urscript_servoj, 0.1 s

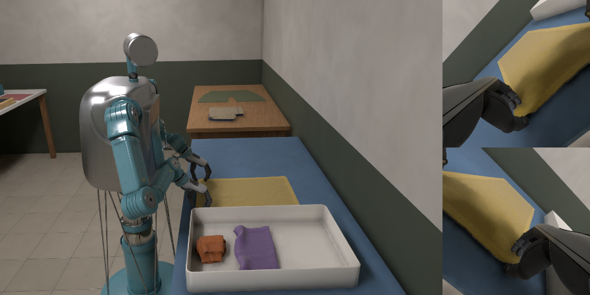R joints 21 40 -74 132 -13 -87 77, 304 -125 16, 4 0 -100, 100 1 4, 29, tips 15 25 125, 21 69 125, 4 69 125. L joints 0 33 -52 132 -19 -82 60, 302 131 16, 4 0 -100, -100 -1 -4, 29, tips 16 -25 124, 21 -69 125, 4 -69 125. Torso joints 343. Base. Camera 377 -1420 791, 2 93 -37, 100 -2 -2
servoj([0.3595, 0.7016, -1.2843, 2.2993, -0.2269, -1.5164, 1.3508]) # right
rq_move(179) # right
set_thumb([0.015, 0.025, 0.125]) # right
set_index([0.021, 0.069, 0.125]) # right
set_middle([0.004, 0.069, 0.125]) # right
servoj([0.0057, 0.5732, -0.9079, 2.3094, -0.3230, -1.4337, 1.0522]) # left
rq_move(178) # left
set_thumb([0.016, -0.025, 0.124]) # left
set_index([0.021, -0.069, 0.125]) # left
set_middle([0.004, -0.069, 0.125]) # left
set_torso([0.343])
set_base([0.000, 0.000, 0.0000])

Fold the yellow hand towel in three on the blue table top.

servoj([0.3656, 0.7004, -1.2781, 2.2854, -0.2097, -1.5057, 1.3462]) # right
rq_move(204) # right
set_thumb([0.015, 0.031, 0.125]) # right
set_index([0.021, 0.064, 0.125]) # right
set_middle([0.004, 0.064, 0.125]) # right
servoj([0.0143, 0.5676, -0.9047, 2.2953, -0.3106, -1.4330, 1.0473]) # left
rq_move(200) # left
set_thumb([0.016, -0.029, 0.124]) # left
set_index([0.021, -0.064, 0.125]) # left
set_middle([0.004, -0.064, 0.125]) # left
